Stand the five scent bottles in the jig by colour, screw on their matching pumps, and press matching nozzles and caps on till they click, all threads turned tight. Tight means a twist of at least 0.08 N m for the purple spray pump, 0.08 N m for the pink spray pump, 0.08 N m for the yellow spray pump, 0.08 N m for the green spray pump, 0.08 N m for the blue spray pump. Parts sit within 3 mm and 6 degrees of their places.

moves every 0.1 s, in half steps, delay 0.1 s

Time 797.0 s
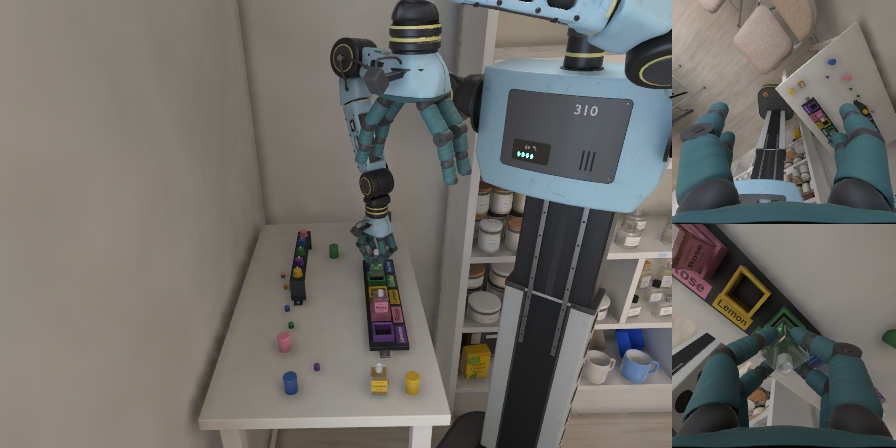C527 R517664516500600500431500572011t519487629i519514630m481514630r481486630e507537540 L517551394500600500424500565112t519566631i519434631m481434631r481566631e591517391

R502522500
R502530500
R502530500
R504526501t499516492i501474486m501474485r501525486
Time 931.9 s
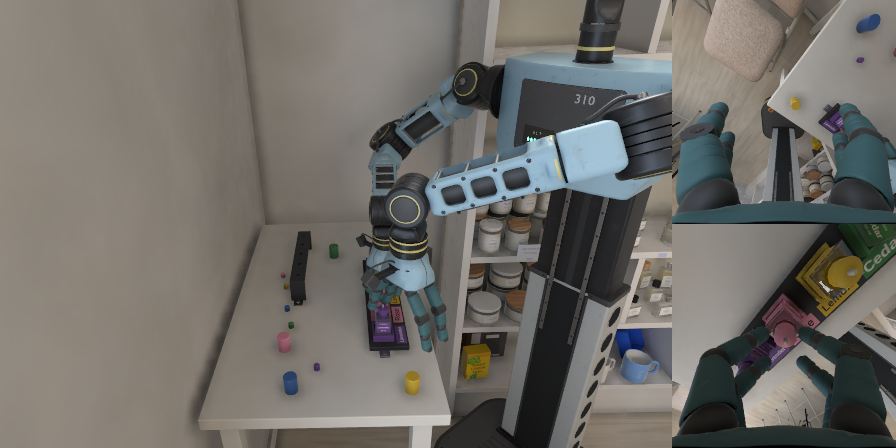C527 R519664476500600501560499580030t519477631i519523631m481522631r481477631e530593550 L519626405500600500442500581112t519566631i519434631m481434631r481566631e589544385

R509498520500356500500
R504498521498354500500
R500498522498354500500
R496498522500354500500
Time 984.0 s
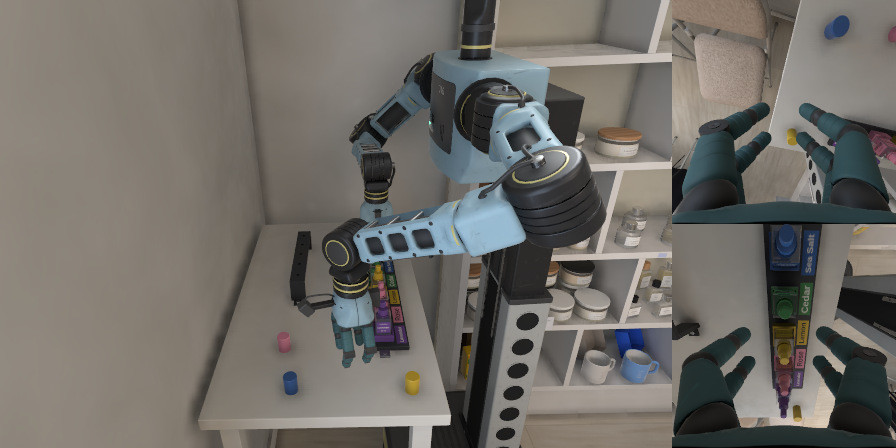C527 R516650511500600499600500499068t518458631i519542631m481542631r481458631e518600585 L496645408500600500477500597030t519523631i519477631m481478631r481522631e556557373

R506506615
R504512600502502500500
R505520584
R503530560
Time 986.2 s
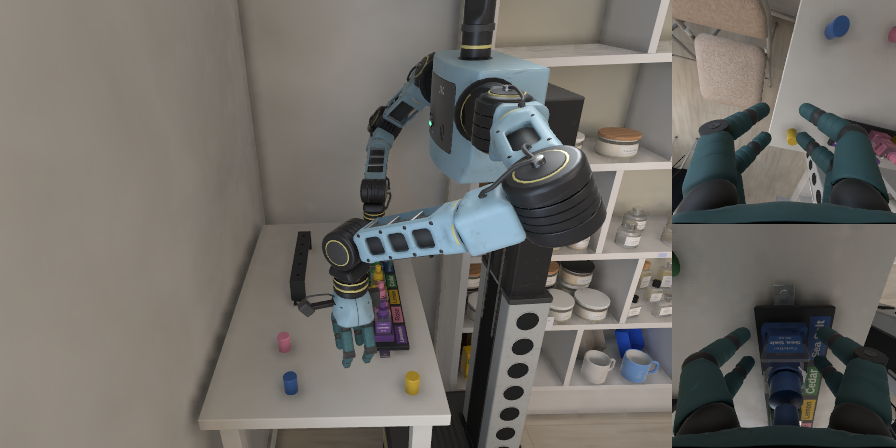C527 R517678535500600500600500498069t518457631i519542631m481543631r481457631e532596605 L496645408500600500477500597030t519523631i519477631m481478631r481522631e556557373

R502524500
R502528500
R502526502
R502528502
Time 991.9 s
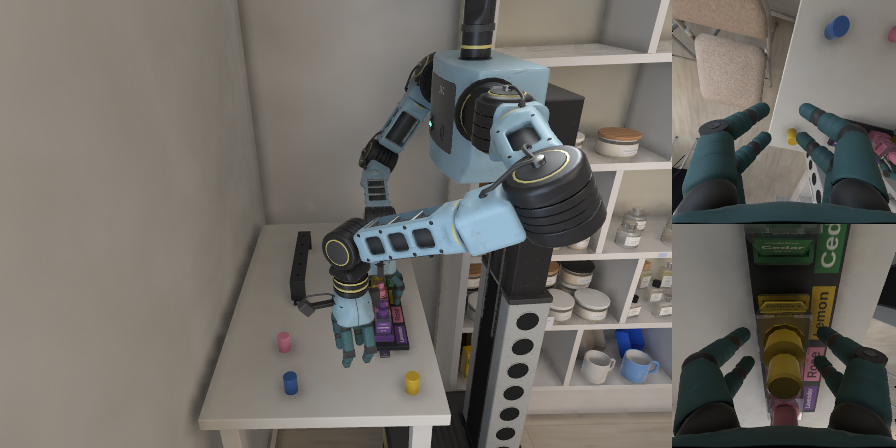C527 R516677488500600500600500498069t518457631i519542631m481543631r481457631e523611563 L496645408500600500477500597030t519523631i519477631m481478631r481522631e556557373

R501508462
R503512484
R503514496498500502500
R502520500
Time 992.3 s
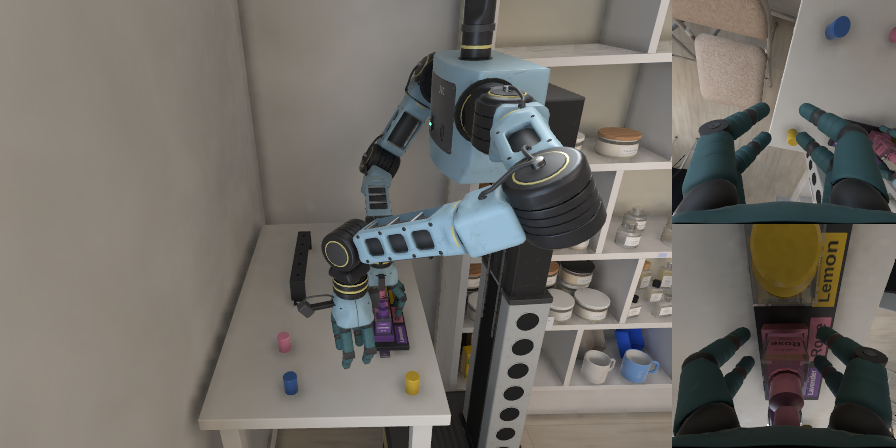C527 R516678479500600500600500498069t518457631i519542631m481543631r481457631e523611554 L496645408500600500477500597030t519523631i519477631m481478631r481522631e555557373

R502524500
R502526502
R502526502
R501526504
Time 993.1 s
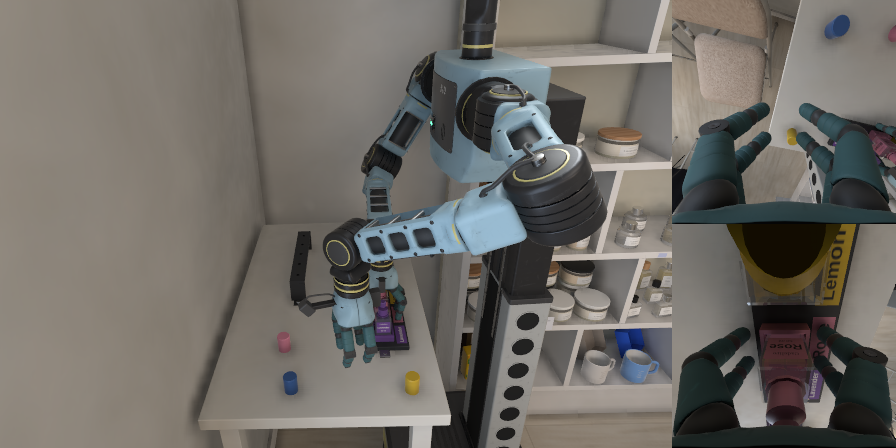C527 R516680479500600499600500498069t518457631i519542631m481543631r481457631e524611554 L497645408500600500477500597030t519523631i519477631m481478631r481522631e555557373

R501456504
R501430504 L503496505t500506500i500494499m500493500r500507500
R503414505 L511492520500492500500t500518500i500482499m500481500r500519500
R503410505e467476504 L519488542498480500500t500519500i500481500m500481500r500520500
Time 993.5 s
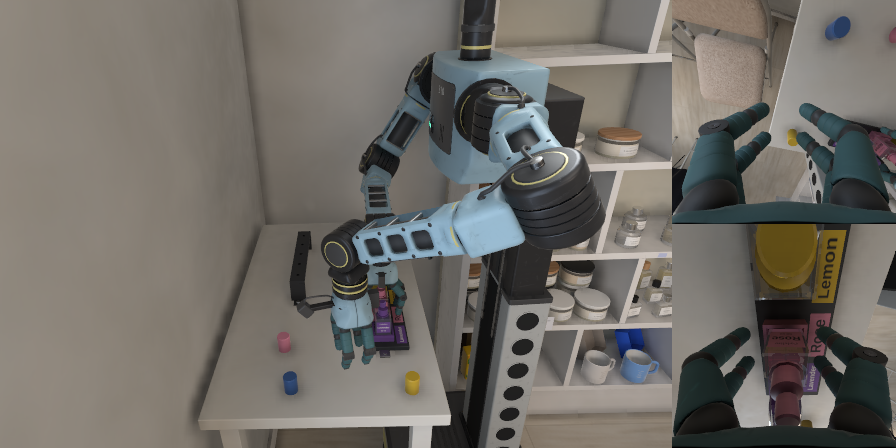C527 R515675479500600500600500498069t518457631i519542631m481543631r481457631e522610555 L496646408500600500477500597032t519524631i519476631m481476631r481523631e556557373

R504410503e457468500 L528492570498460500500t500513500
R499410506e455464500 L535500596500440500500m500493500r500507500
R494412519502496500500e451458513 L542508613500420500500
R489416541502492500500t500506500i500495500m500494500r500506500e454456532 L547510622500408502500
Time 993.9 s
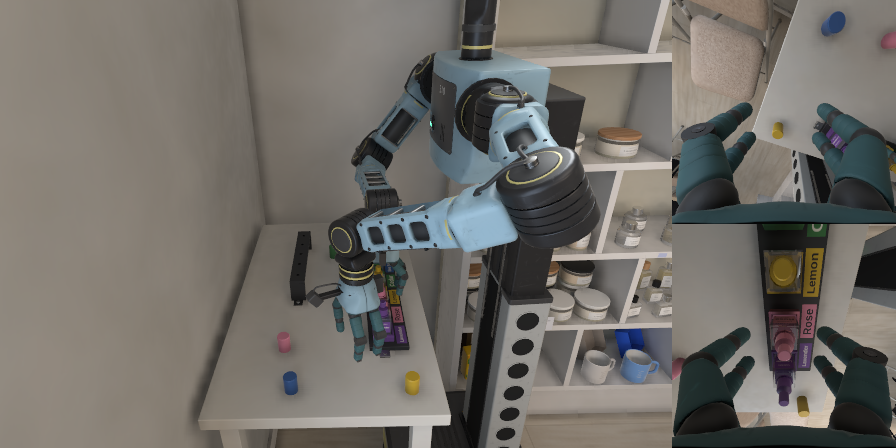C527 R516660479499600499600501498069t518457631i519542631m481543631r481457631e517606556 L500644417500600499460501591068t519542631i519459631m481459631r481542631e553557373

R476434575500486500500t500512500i500489500m500488500r500512500 L549514625500400500500
R467458604500482498500t500512500i500489500 L549516625500398500500
R459482623500478498500t500503500i500497500m500497500r500503500 L550520627502398500500
R458498631502476498500t500504499i500493499m500493499r500507499 L550522627502402500500
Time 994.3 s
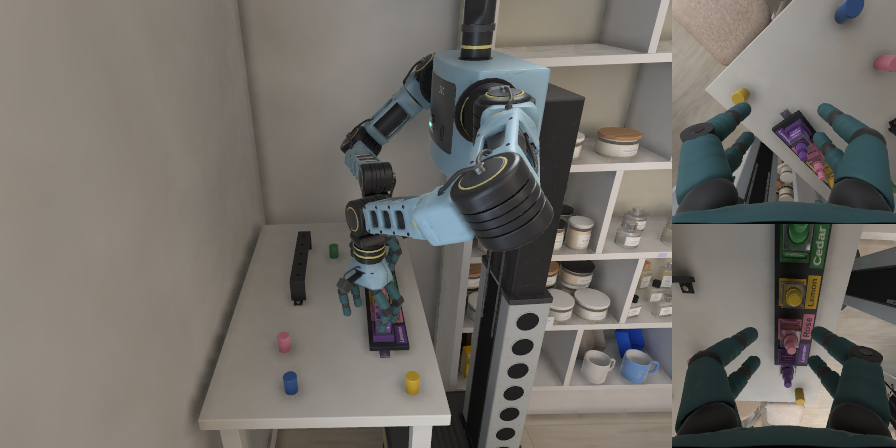C527 R512648489499600499600501504051t518467631i519534632m481534631r481466631e510600566 L507647437500600499418501558069t519543631i519458631m481457631r481543631e540559377

R458510631502474500500t500503500i500495500m500495500r500505500 L546528616502416500500
R458518631502472500500t500504499i500494499m500494499r500506499 L541532599502434500500
R458524629502470500500t500502500i500498500m500498500r500502500 L529542566502458500500e448546554
R458528629500470500500t500504500i500494499m500494499r500506499 L516550535
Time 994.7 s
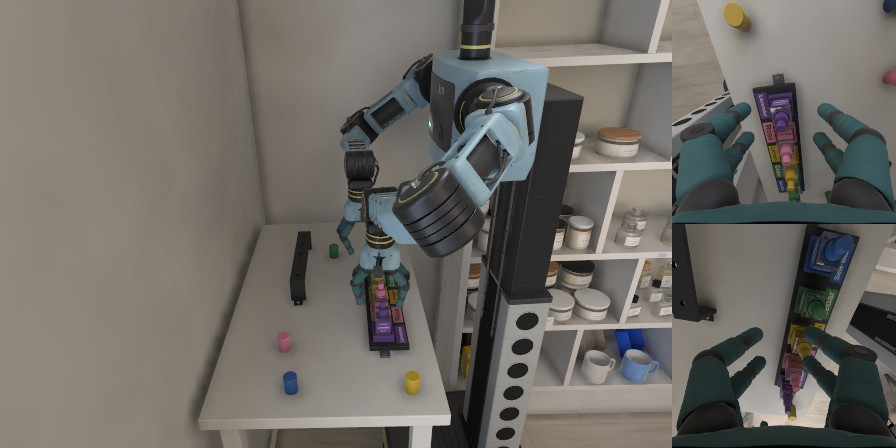C527 R505649510500600499598501519041t518471631i519529631m481529631r481471631e512594586 L514651457500600499401500512069t519543631i519458631m481457631r481543631e524568387

R459534627500472500500t500500501i500500501m500500501r500500501 L506558511500492500500
R459538623500472500500i500501500m500501500r500499500 L502560500
R460546621502474500500 L502562498
R461554615502476500500 L502562498
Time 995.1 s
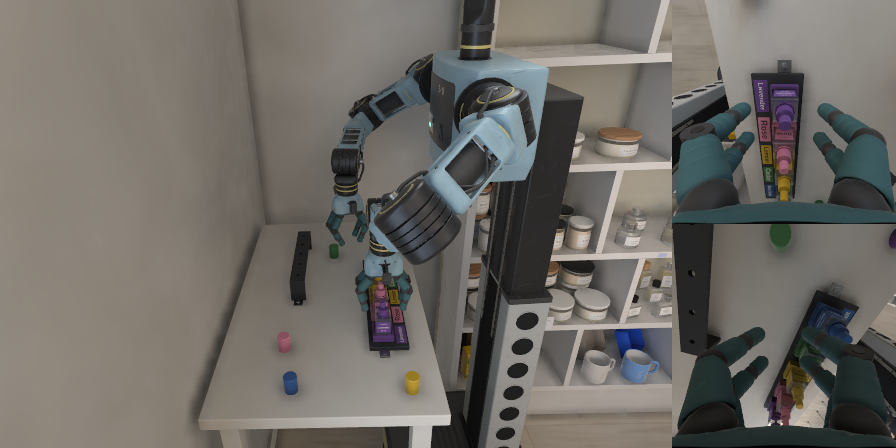C527 R496655533500600499593500537039t518472631i519527631m481527631r481473631e521585606 L516662461500600499400500502069t519543631i519458631m481457631r481543631e520575393

R467562604502480500500 L502560500
R472566586502482502500 L502560498
R481564562502486502500 L502556498
R490554535 L502552498e495520515
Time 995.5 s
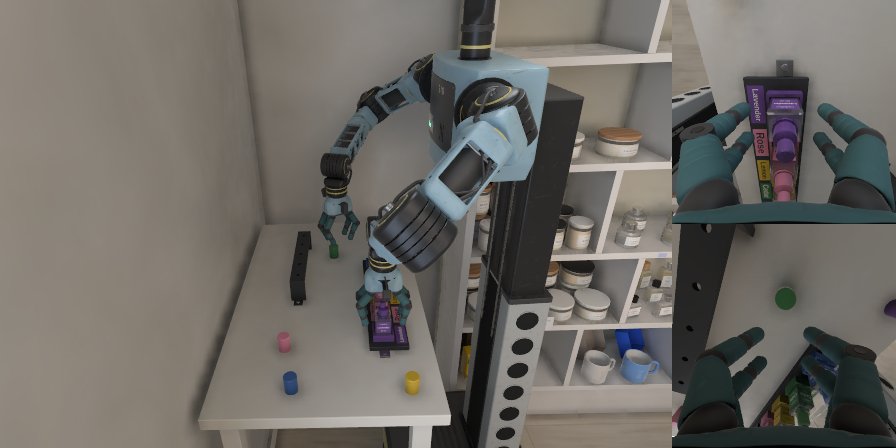C527 R491664549500600500588500547040t518472631i519528631m481528631r481472631e526582611 L516671461500600499400500502069t519543631i519458631m481457631r481543631e520579395

R497534516500496500500 L502536498
hold
hold
hold
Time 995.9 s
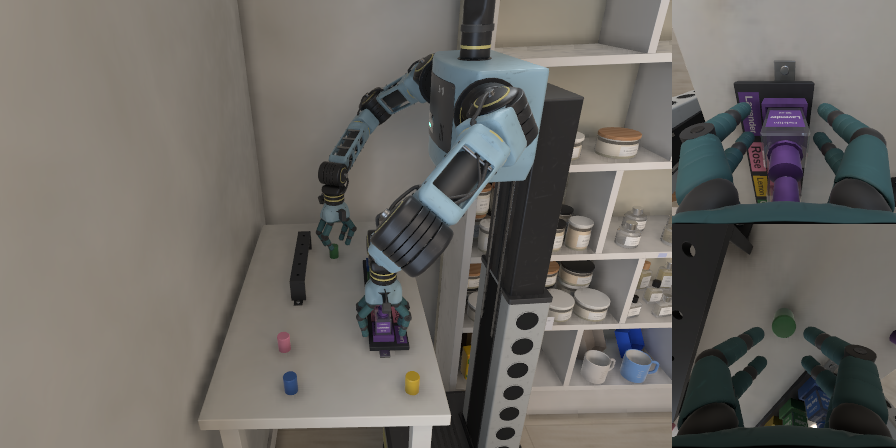C527 R489671553500600500586500550040t518472631i519528631m481528631r481472631e527583611 L516678461500600499400500502069t519543631i519458631m481457631r481543631e519582397

hold
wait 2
R501500496 L500500498
hold
hold
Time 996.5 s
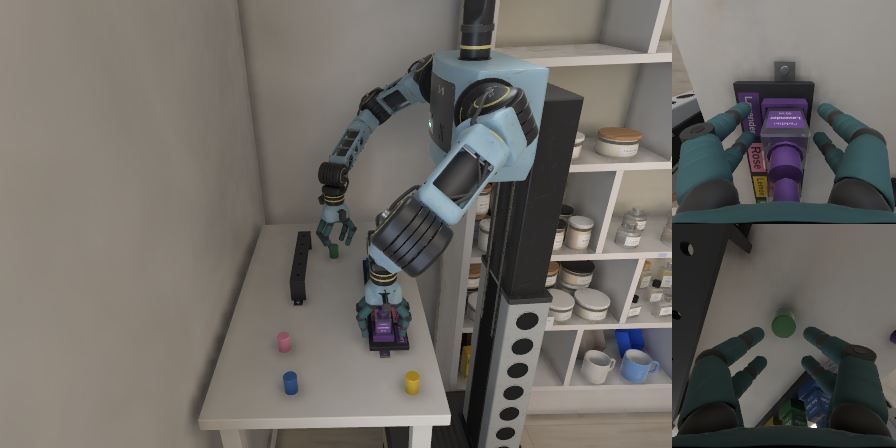C527 R489671553500600500587500550040t518472631i519528631m481528631r481472631e527583611 L516678461500600499400500502069t519543631i519458631m481457631r481543631e519582397

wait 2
L502506498
L502516498
L502524498
L502528500
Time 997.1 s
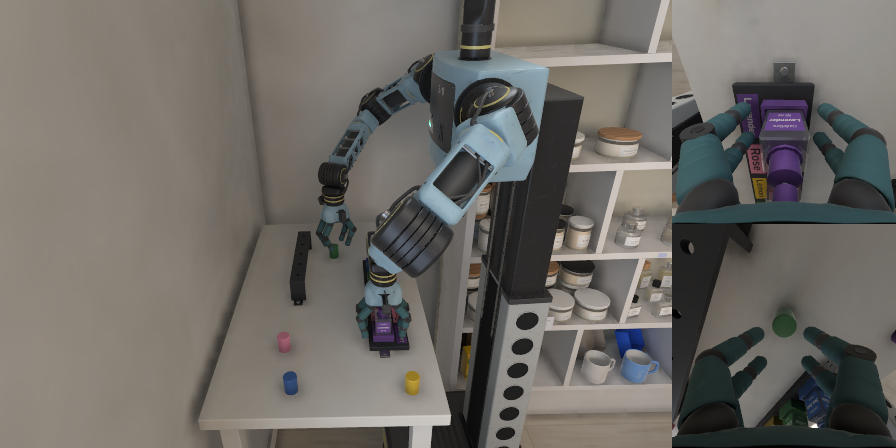C527 R489671553500600500587500550040t518472631i519528631m481528631r481472631e527584611 L516679461500600499400500502069t519543631i519458631m481457631r481543631e520583397

L502526498
L502528498
hold
hold
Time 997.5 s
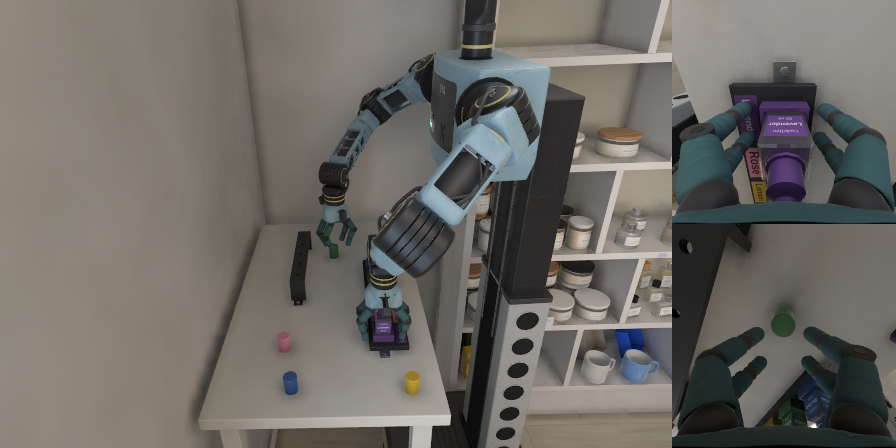C527 R490671553500600500586500550040t518472631i519528631m481528631r481472631e527584611 L516680461500600500400500502069t519543631i519458631m481457631r481543631e520583397

hold
L500500498500500500500
hold
hold
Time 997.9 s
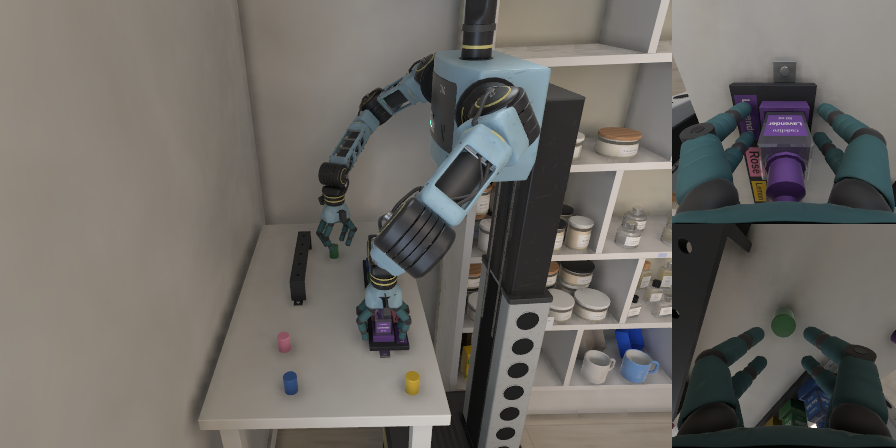C527 R490672553500600500587500550040t518472631i519528631m481528631r481472631e527584611 L516680461500600500400500502069t519543631i519458631m481457631r481543631e520583397

R502498498
hold
L502502500
L500500500
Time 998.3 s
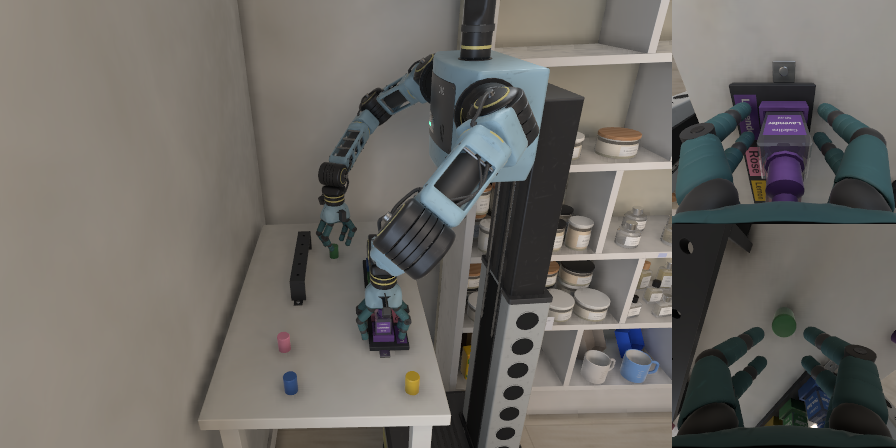C527 R489671553500600500587500550040t518472631i519528631m481528631r481472631e527584611 L516680461500600500400500502069t519543631i519458631m481457631r481543631e520583397

L500498498
L500490498
L502472498
L502448500
L502426500
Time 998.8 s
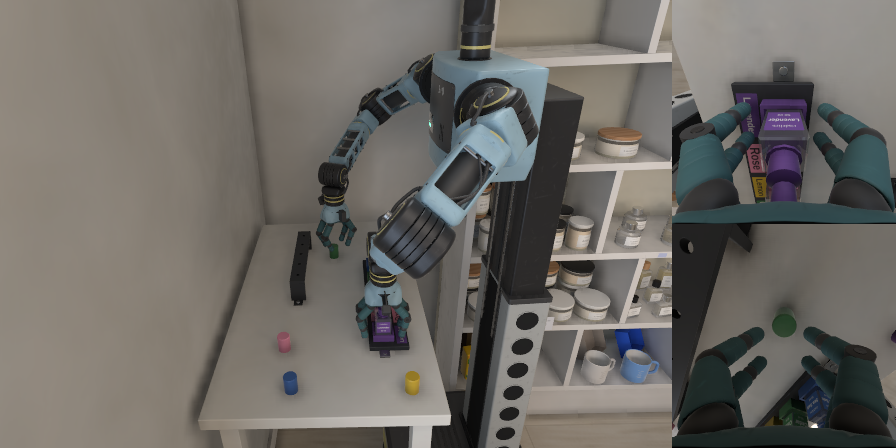C527 R489671553500600500587500550040t518472631i519528631m481528631r481472631e527584611 L515677461500600500400500502069t519543631i519458631m481457631r481543631e520582396

L502414500e500458478
L502408498e500454480
L503408494
L507412481
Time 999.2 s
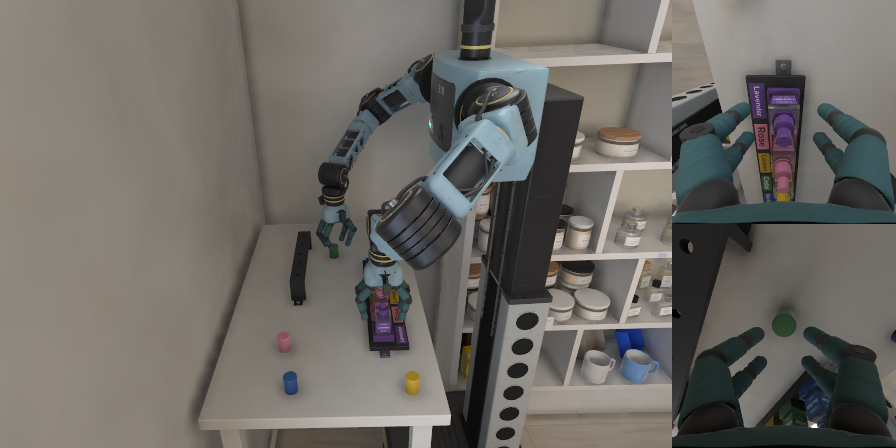C527 R489671553500600500587500550040t518472631i519528631m481528631r481472631e527584611 L515663461500600500400500502069t519543631i519458631m481457631r481543631e521576393

L516434458t500490500i500509500m500510500r500491500
L526474421t500488500i500511500m500512500r500488500
L537516395t500488500i500511500m500512500r500488500
L542548380t500498500i500503500m500503500r500497500
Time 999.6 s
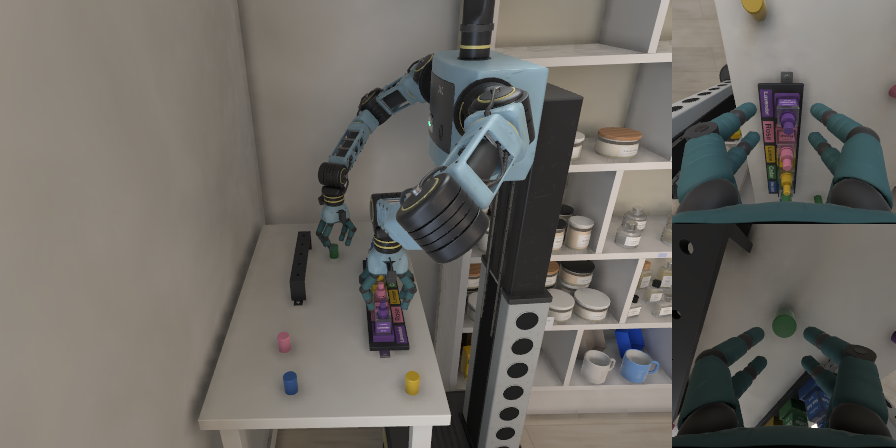C527 R489672553500600500587500550040t518472631i519528631m481528631r481472631e527584611 L518655451500600500400500502049t519532631i519467631m481467631r481533631e532568382

L542562380t500494499i500509499m500509499r500492499
L538568389t500499500i500502500m500502500r500498500
L532566404498500500500t500494499i500508499m500508499r500492499
L525556429t500499500i500501500m500500501r500499500
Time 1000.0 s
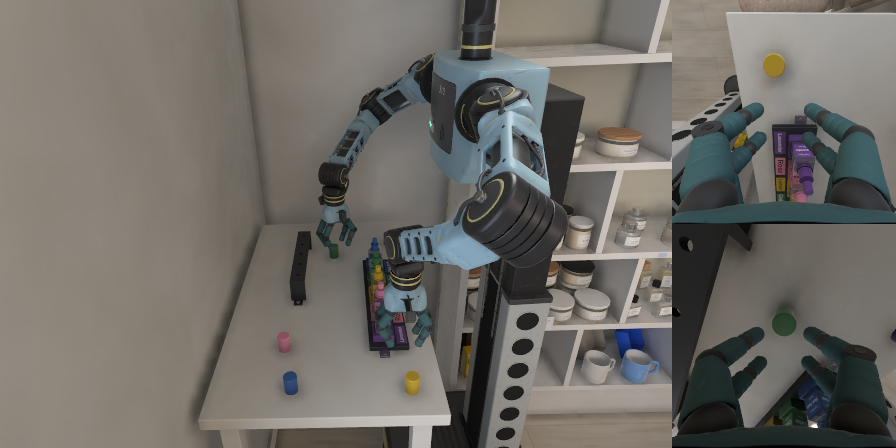C527 R490671553500600500587500550040t518472631i519528631m481528631r481472631e527584611 L524664434500600501400500502041t519529631i519471631m481472631r481529631e546565376

L516542454m500499500
Lm500498500
L503510492
L502502498i500499500
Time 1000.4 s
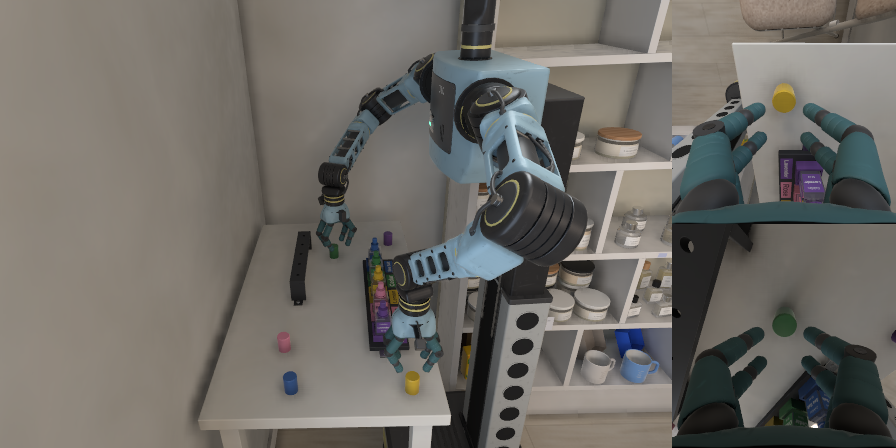C527 R489671553500600500587500550040t518472631i519528631m481528631r481472631e527584611 L527671426500600500400500502038t519527631i519473631m481472631r481528631e551565375

hold
hold
L502516502
L502532502t500496500i500505500m500505500r500495500
L502544502
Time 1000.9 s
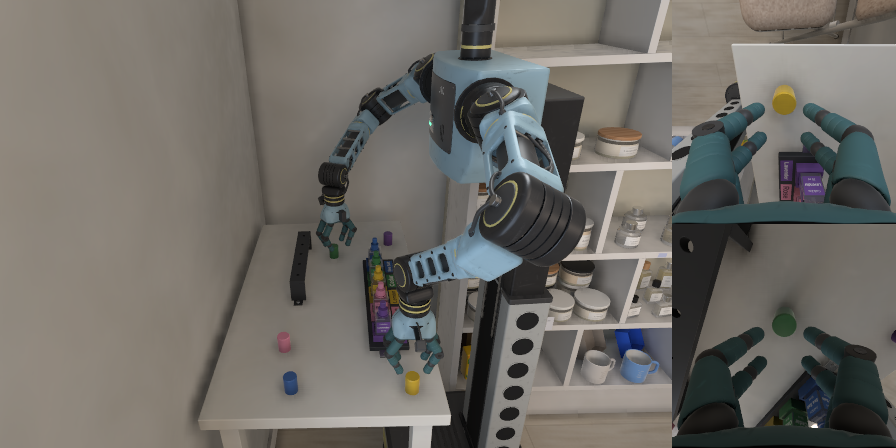C527 R489671553500600500587500550040t518472631i519528631m481528631r481472631e527584611 L527672426500600500400500502039t519527631i519472631m481472631r481528631e551565375

L502542502t500496500i500505500
L502528500t500499500
Lt500495499i500508498m500508498r500493498
L502504500t500499500i500503500m500503500r500498500
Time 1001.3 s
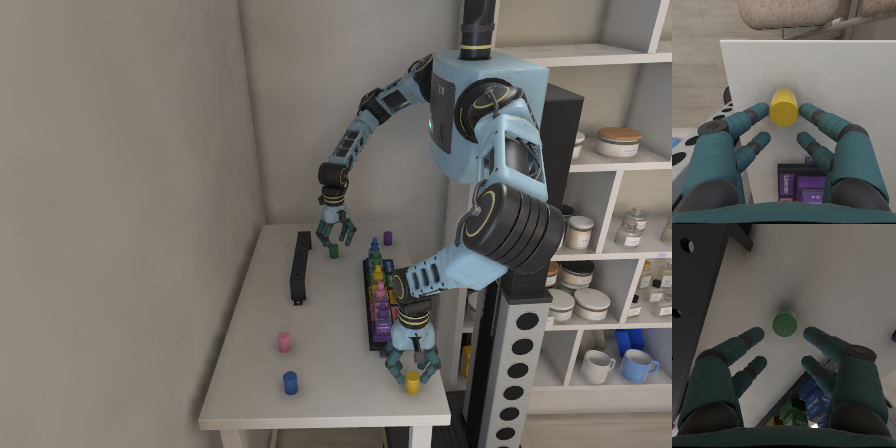C527 R489671553500600500587500550040t518472631i519528631m481528631r481472631e527584611 L527679426500600500400500502028t519522631i519478631m481478631r481522631e546569377

Lt500495499i500508498m500507498r500493498
Lt500492498i500513496m500511497r500489497
L502496500t500490497i500515495m500513496r500487496
L502480500t500489497i500516495m500511497r500489497
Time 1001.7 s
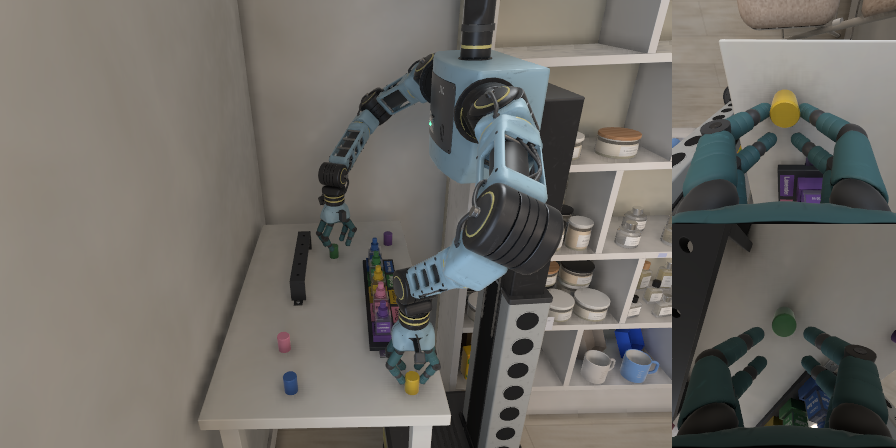C527 R489671553500600500587500550040t518472631i519528631m481528631r481472631e527584611 L527679426500600500400500502024t519521630i519481630m481489628r481512628e546569377

L499458504t500489497m500507498r500493498
L494428513t500489497
L487406524i500517494
L477394547
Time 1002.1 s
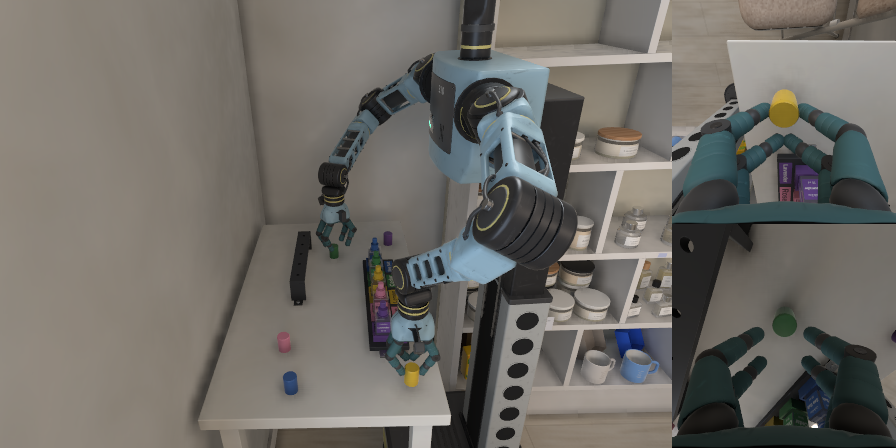C527 R489671553500600500587500550040t518472631i519528631m481528631r481472631e527584611 L526671427500600500400500502024t519520630i519480631m481493627r481507627e549566375

L469396568
L461406591
L458420606
L460436619
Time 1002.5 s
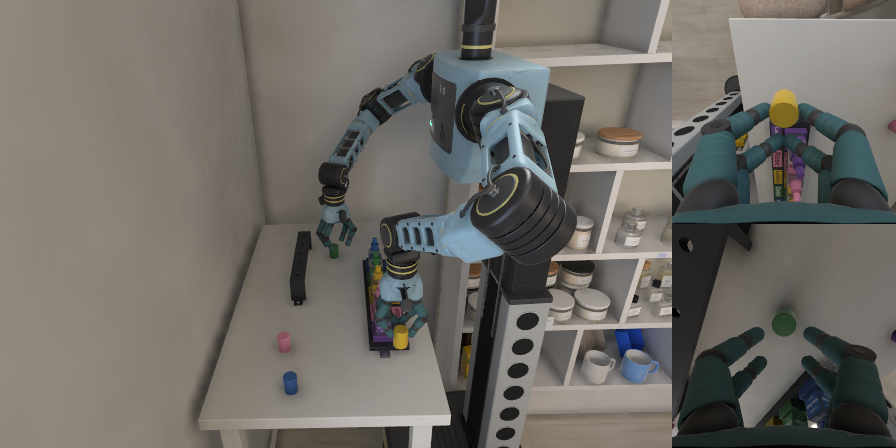C527 R489671553500600500587500550040t518472631i519528631m481528631r481472631e527584611 L520653440500600500400500502024t519520630i519480631m481493627r481507627e544565376

L465448626
L472460633
L479468637e371530605
L487478640
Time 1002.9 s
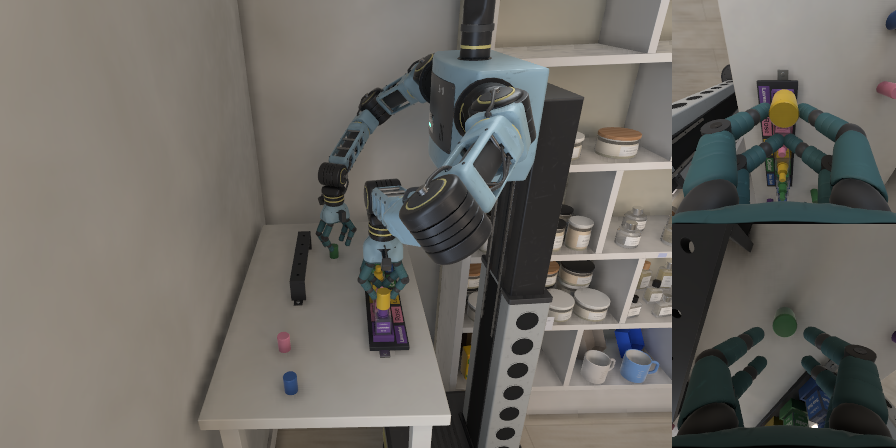C527 R489671553500600500587500550040t518472631i519528631m481528631r481472631e527584611 L514646459500600499400500502024t519520630i519480631m481493627r481507627e528569385

L493484639
L503492641
L512500638
L521510630
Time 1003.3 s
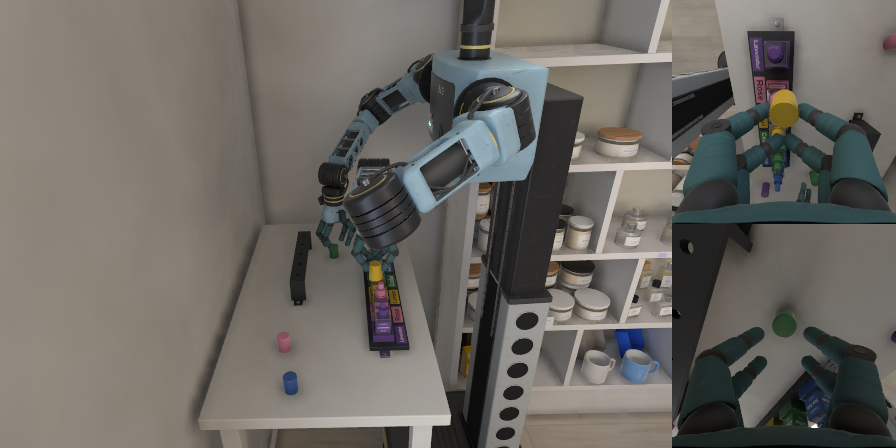C527 R489672553500600500587500550040t518472631i519528631m481528631r481472631e527584611 L513644482500600499400500502024t519520630i519480631m481493627r481507627e510575405

L524518616
L523526585
L518530556502500502500
L511524526
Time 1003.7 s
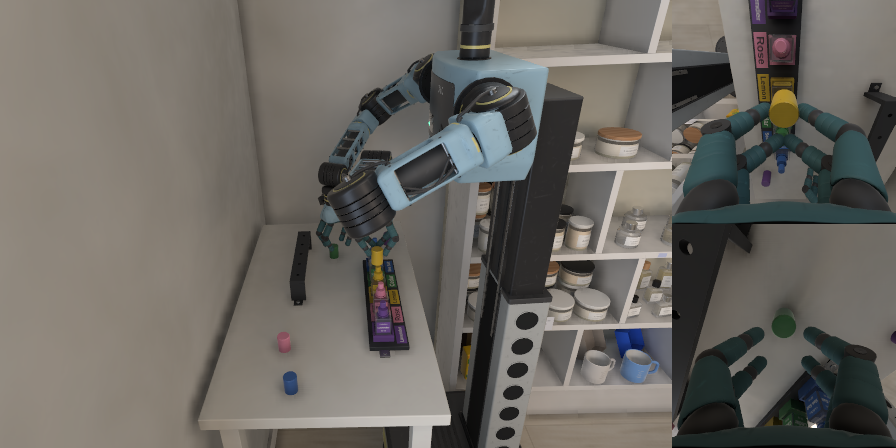C527 R489672553500600500587500550040t518472631i519528631m481528631r481472631e527584611 L516647501501600499400501502024t519520630i519480631m481493627r481507627e503581425

hold
hold
hold
hold
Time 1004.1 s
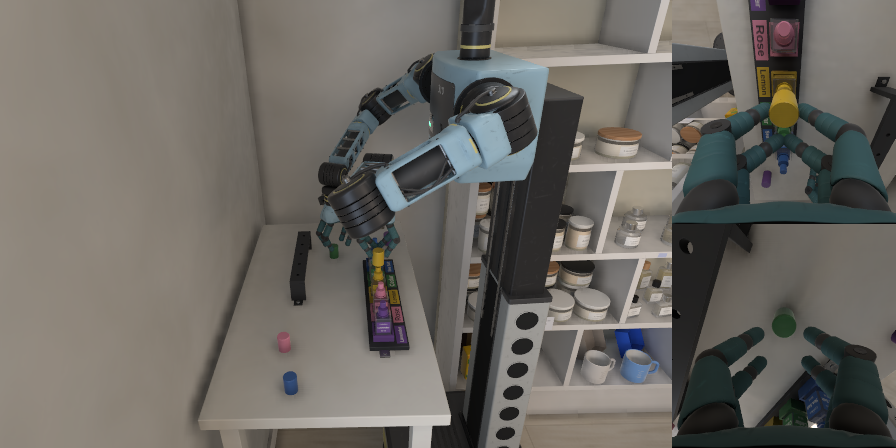C527 R489672553500600500587500550040t518472631i519528631m481528631r481472631e527584611 L516649503500600500400500502024t519520630i519480631m481493627r481507627e503583429

hold
L502512498502500498500t500484495i500526489m500510495r500490495
L503526496503500496500t500479491i500533483m500516490r500483490
L503544496m500516490
L501550496t500479492i500532484m500515491r500485491
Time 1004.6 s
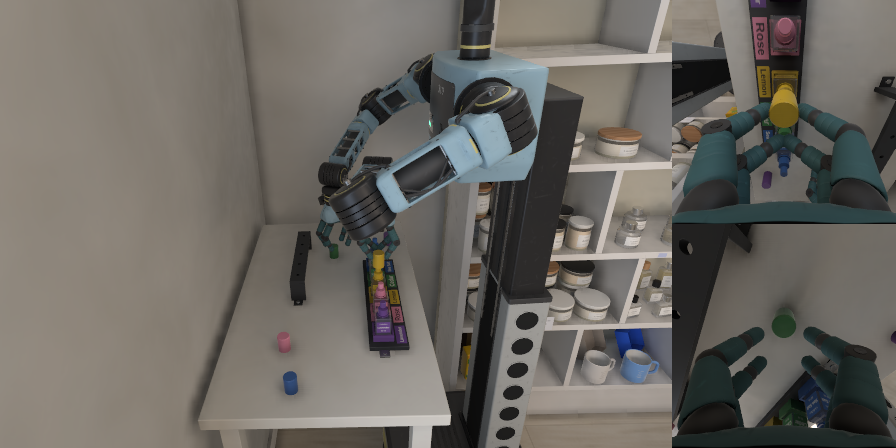C527 R489672553500600500587500550040t518472631i519528631m481528631r481472631e527584611 L517652503501600500400501502023t519519630i519481631m481495626r481505626e504584428

L503544496t500480492m500514492r500486492
L502532498500500500500t500485495i500524490m500511495r500489495
L502518498t500495498i500509497m500504498r500496498
Lt500501500i500499500m500499500r500501500
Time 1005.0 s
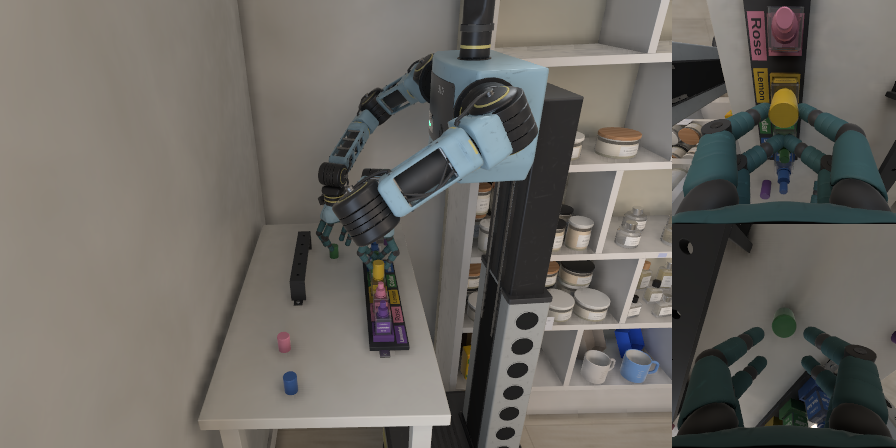C527 R489672553500600500587500550040t518472631i519528631m481528631r481472631e527584611 L516659503502600500400502502023t519519630i519480631m481494626r481506626e505587429

Lt500503500i500497500m500497500r500503500
Lt500505500i500495500m500495500r500505500
Lt500507501i500494500m500487503r500513503
Lt500505501i500496500m500486504r500514504
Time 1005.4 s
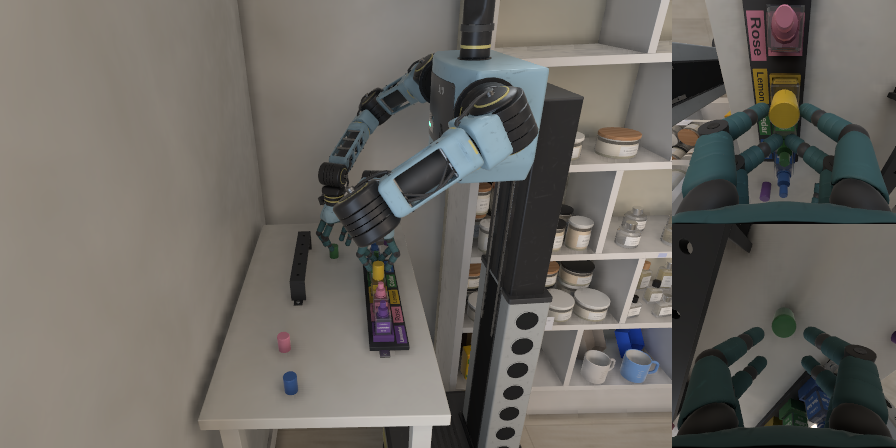C527 R489672553500600500587500550040t518472631i519528631m481528631r481472631e527584611 L517660503502600500400502502031t519524630i519476631m481490627r481510627e505588429

Lt500501500i500499500m500487503r500513503
L502494498t500499500m500492502r500508502
L502478498m500495501r500505501e492484499
L502460498t500495500i500505500m500501501r500499501
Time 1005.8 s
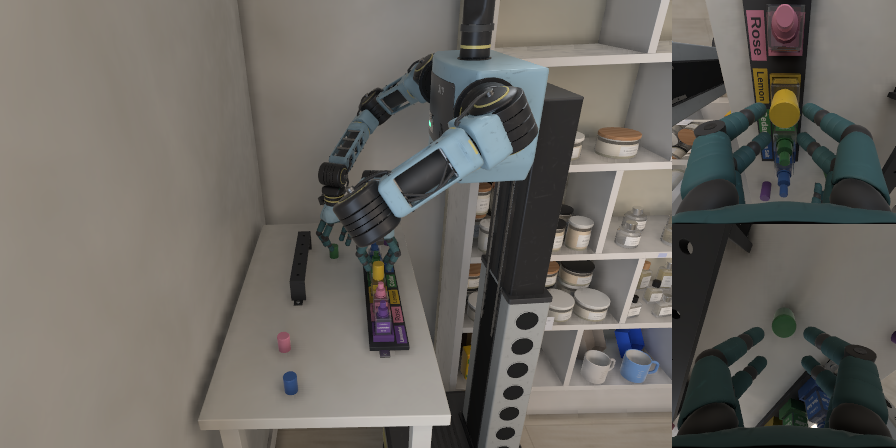C527 R489672553500600500587500550040t518472631i519528631m481528631r481472631e527584611 L517659503502600500400502502036t519526631i519474631m481477630r481523630e505588429

L502458498500500502500t500499500i500502500m500501500r500499500
L501468496499500504500t500493498i500512497m500512497r500488497
Lt500499500i500502500m500501500r500499500
Lt500490497i500515495m500515495r500485495
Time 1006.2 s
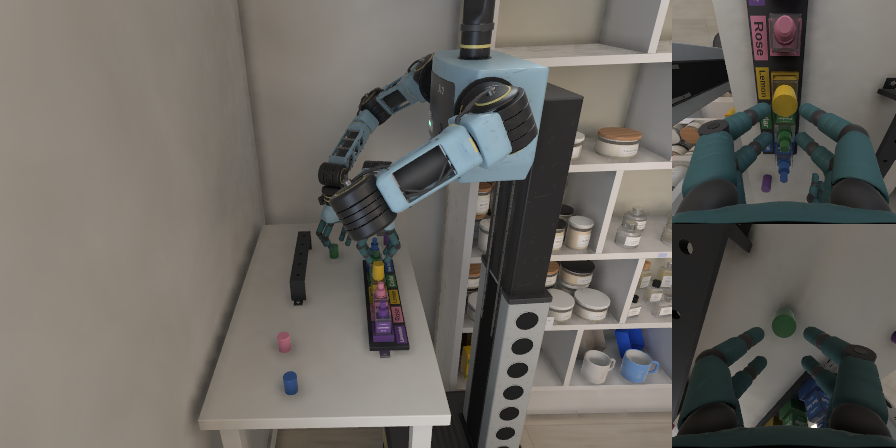C527 R489672553500600500587500550040t518472631i519528631m481528631r481472631e527583611 L517653503500600500400500502024t519521630i519481630m481482630r481518630e504584428

L502498498t500502501i500498501m500498501r500502501
Lt500498501i500502501m500502501r500498501
Lt500499502i500500503m500499503r500501503
L502500498i500502501m500502501
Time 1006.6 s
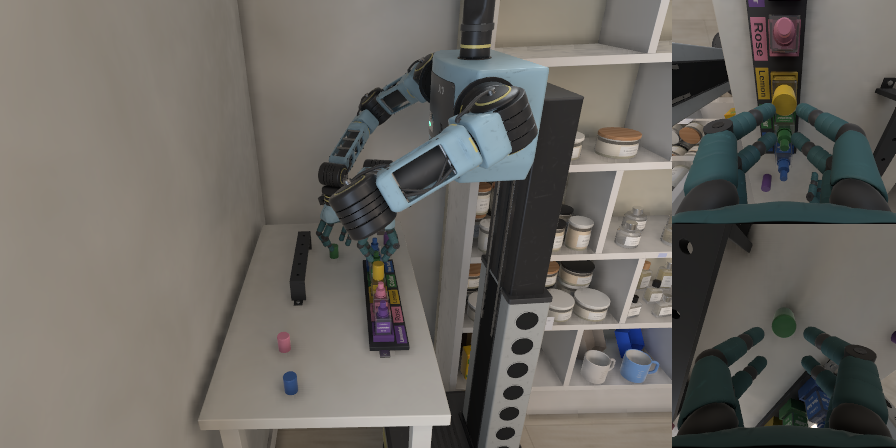C527 R489672553500600500587500550040t518472631i519528631m481528631r481472631e527583611 L517653503500600500400500502019t519519631i519484631m481484630r481516630e504584429

Lt500495500i500504500m500504500r500497500
Lt500495500i500505500m500505500r500495500
Lt500495500i500505500r500495500
Lt500495500i500505500m500504500r500495500
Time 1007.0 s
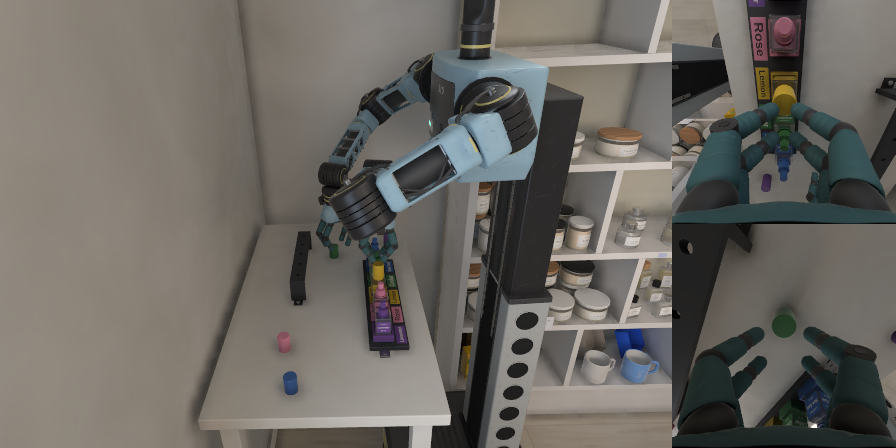C527 R489672553500600500587500550040t518472631i519528631m481528631r481472631e527583611 L517653503500600500400500502009t519514631i519488631m481488631r481512631e504584429

Lt500495500i500505500m500504500r500495500
Lt500495500i500505500m500505500r500495500
Lt500495500i500504500m500504500r500495500
Lt500497499i500503499m500503499r500496499
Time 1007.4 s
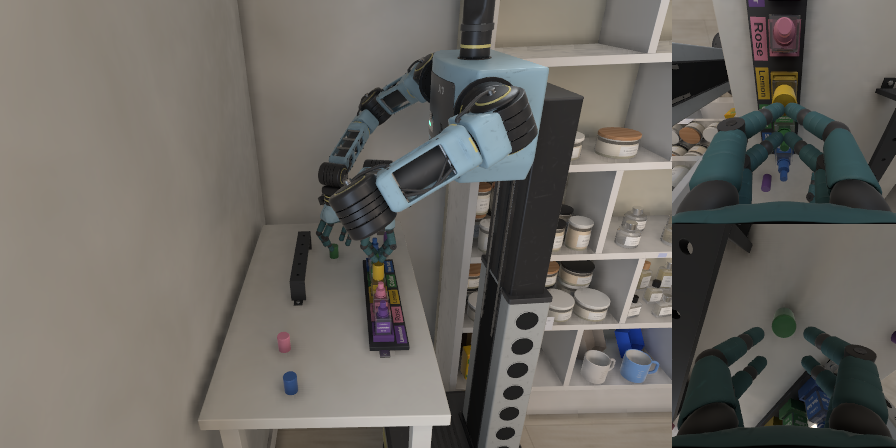C527 R489672553500600500587500550040t518472631i519528631m481528631r481472631e527583611 L517653503500600500400500502000t519507632i519493631m481493631r481507632e504584429

L502500498t500489495i500516492m500516492r500484492
Lt500494497i500509496m500509496r500491496
L502502498t500497499i500506498m500505498r500495498
Li500505498m500504498
L502506498r500496498
L502512498t500497499
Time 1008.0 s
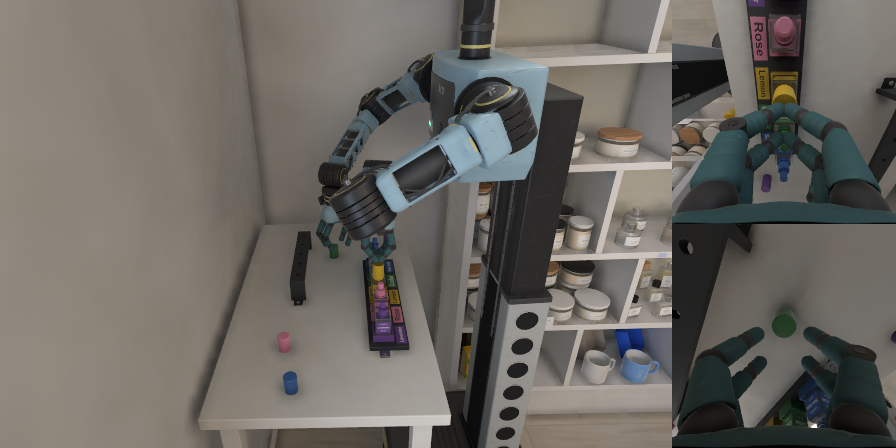C527 R489672553500600500587500550040t518472631i519528631m481528631r481472631e527583611 L517653503500600500400500502000t519506631i519494631m481493631r481506631e504584429

L502518498i500505498
L503524496t500493497i500511495m500510495r500489495
L503528496t500484491i500524485m500524486r500476485
L501530496t500476484i500535473m500534474r500465473
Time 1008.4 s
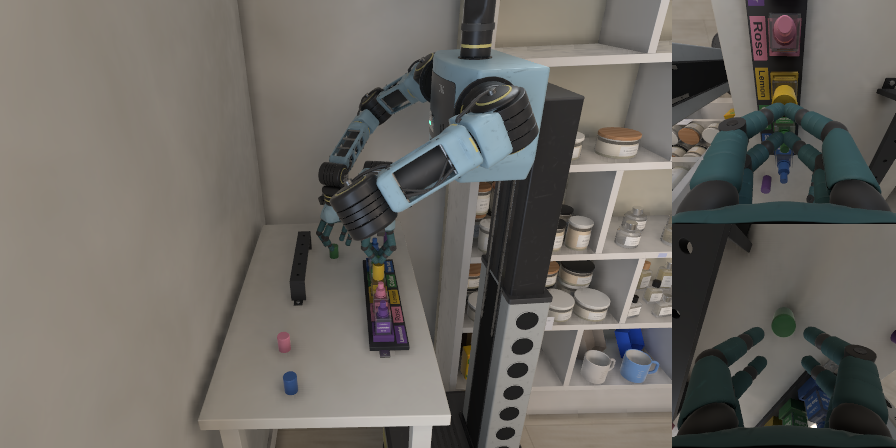C527 R490671553500600500587500550040t518472631i519528631m481528631r481472631e527583611 L517654503500600500400500502000t519506631i519494631m481494631r481506631e504585429

L500528498t500476485i500535474m500535474r500465473
hold
hold
R496514501 L498508498t500479488i500532479m500532478r500468477
